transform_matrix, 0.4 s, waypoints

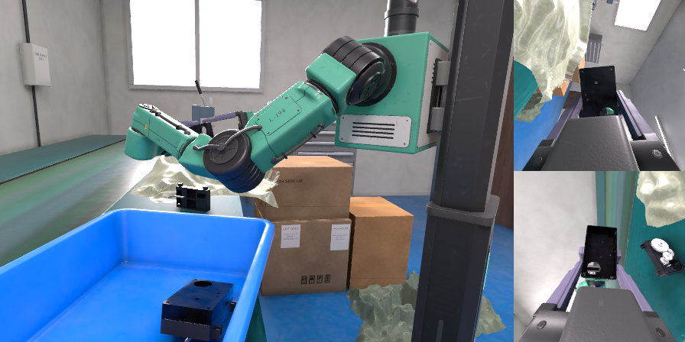R 532 99 221, 55 81 -20, -25 -7 -97, 63. L 566 117 212, 26 -97 1, 23 7 97, 63. Camera -173 752 302, 61 -76 -20, -78 -63 2
right matrix: 0.801 -0.246 0.546 0.532 -0.577 -0.071 0.814 0.099 -0.161 -0.967 -0.199 0.221; gripper: 0.063
left matrix: 0.937 0.234 0.261 0.566 0.251 0.070 -0.965 0.117 -0.245 0.970 0.007 0.212; gripper: 0.063

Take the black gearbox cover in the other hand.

right matrix: 0.800 -0.253 0.544 0.532 -0.576 -0.066 0.815 0.100 -0.170 -0.965 -0.199 0.220; gripper: 0.080
left matrix: 0.936 0.236 0.260 0.566 0.251 0.071 -0.965 0.117 -0.247 0.969 0.008 0.212; gripper: 0.053
